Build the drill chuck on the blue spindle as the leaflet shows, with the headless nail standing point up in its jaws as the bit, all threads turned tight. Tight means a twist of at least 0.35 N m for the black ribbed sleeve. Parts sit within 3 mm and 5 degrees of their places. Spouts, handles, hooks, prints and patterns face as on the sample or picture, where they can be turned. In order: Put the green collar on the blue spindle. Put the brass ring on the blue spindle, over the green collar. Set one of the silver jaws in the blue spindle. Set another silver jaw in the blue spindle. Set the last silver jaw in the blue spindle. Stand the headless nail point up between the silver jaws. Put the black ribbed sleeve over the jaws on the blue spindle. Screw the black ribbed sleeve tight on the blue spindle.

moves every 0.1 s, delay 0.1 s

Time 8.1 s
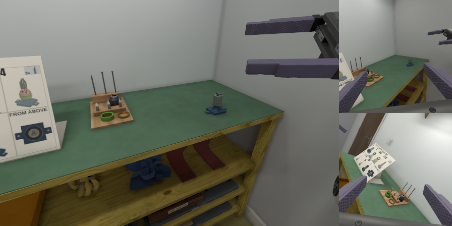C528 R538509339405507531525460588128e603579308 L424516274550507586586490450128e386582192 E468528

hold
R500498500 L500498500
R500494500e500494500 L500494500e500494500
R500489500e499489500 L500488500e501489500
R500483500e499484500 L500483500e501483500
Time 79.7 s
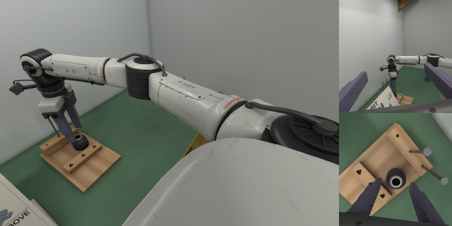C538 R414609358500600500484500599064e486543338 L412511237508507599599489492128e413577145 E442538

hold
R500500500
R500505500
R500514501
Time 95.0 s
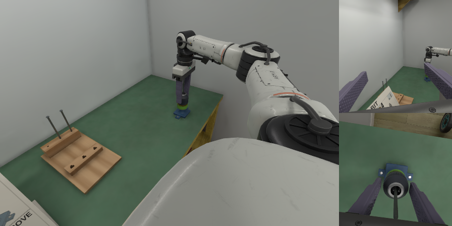C538 R516609417500600500458500409063e557542355 L412513237508507599599489492128e414579145 E442538

R500500500500453500500
R500500500500450500500
R500500500500449500500
R500500500500449500500
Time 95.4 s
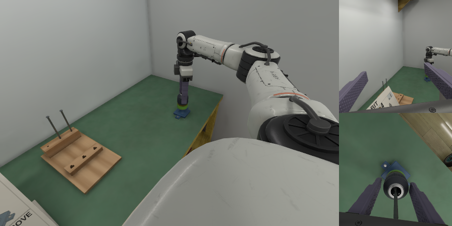C538 R516609417500600500528500404063e557543355 L412513237508507599599489492128e414579145 E442538

R500500500500449500500
R500500500500449500500e501497500
R500500500500449500500
R500500501500449500500
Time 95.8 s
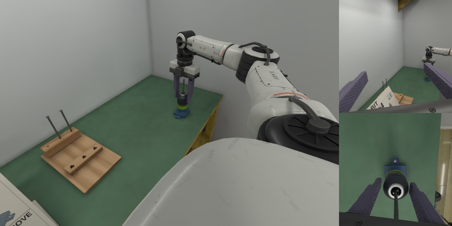C538 R516610417500600500587500451063e557542355 L412513237508507599599489492128e415579145 E442538

R500500500500449500500
R500500500500449500500
R500500500500449500500
R500500500500449500500
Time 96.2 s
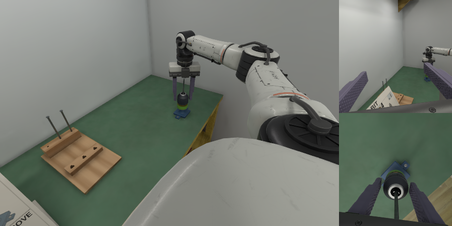C538 R516610417501600500596499526063e557542355 L412513237508507599599489492128e414579145 E442538

R500500500500449501500
R500500500500449501500
R500500500500449500500
R500500500500449500500
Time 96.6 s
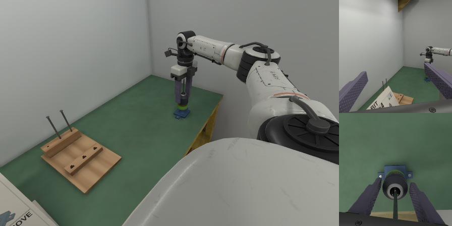C538 R516610417500600500550500586063e557543355 L412513237508507599599489492128e414579145 E442538

R500500500500449500500
R500500500500449500500
R500500500500450500460e500497501
R500500500500458500460
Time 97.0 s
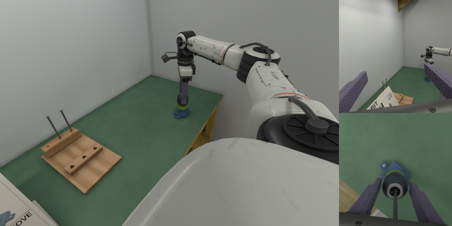C538 R516610417500600500475500597063e557542355 L412513237508507599599489492128e414579145 E442538

R500500500500468500460
R500500500500482500500
R499500501500494500460
R499500501500499500490
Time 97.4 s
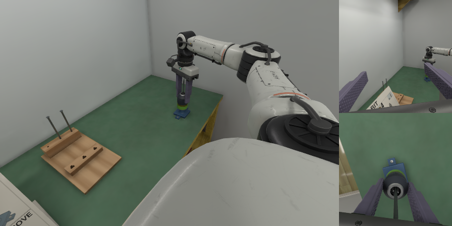C538 R516610417500600500440500580052e557542355 L412513237508507599599489492128e415579145 E442538

R499500501500500500490
R499500501500500500490
hold
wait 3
R499500501500515500500
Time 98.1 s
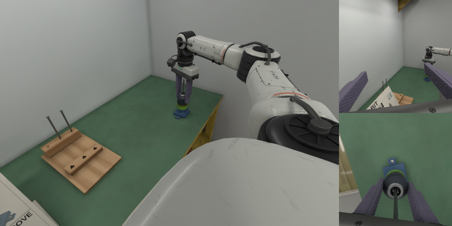C538 R516610417500600500439500579052e557542355 L412513237508507599599489492128e415579145 E442538

R499500501500530500500
R499500501500541500500
R499500501500548500500
R499500501500552500500
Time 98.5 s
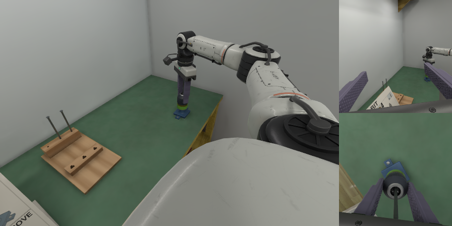C538 R516610417500600500481500598052e557543355 L412513237508507599599489492128e415579145 E442538

R499500501500553500500
R499500501500552500500
R499500501500552500500
R499500501500553500500
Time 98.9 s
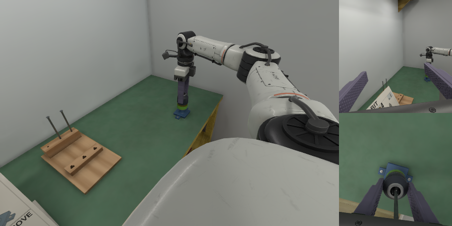C538 R516610417500600500555500583052e557543355 L412513237508507599599489492128e415579145 E442538

R499500501500553500500e499497501
R499500501500552500500
R499500501500552500500
R499500501500552500500
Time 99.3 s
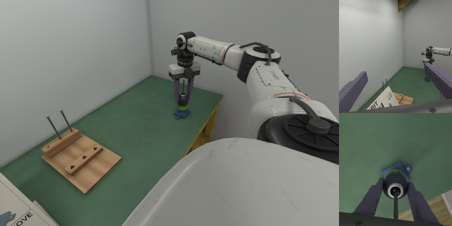C538 R516610417500600500598500520052e557543355 L412514237508507599599489493128e415579145 E442538

R499500501500552500500
R500500501500552500500
R500500501500552500500
R500500501500552500500
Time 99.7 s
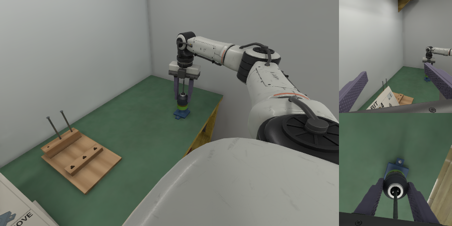C538 R516610417500600500584500446052e557543355 L412514237508507599599489492128e415579145 E442538

R500500501500552500500
R500500501500552500500
R500500501500552500500
R500500501500551500500
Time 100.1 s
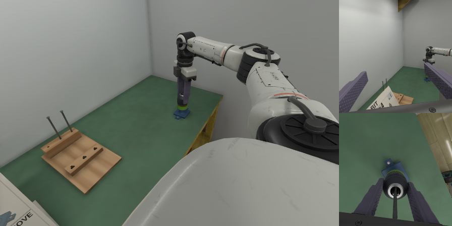C538 R516610417500600500520500402052e557543355 L412514237508507599599489492128e415579145 E442538

R500500501500549500512e498497501 Le499500500
R500500501500542500500
R500500501500533500500
R500500501500519500500
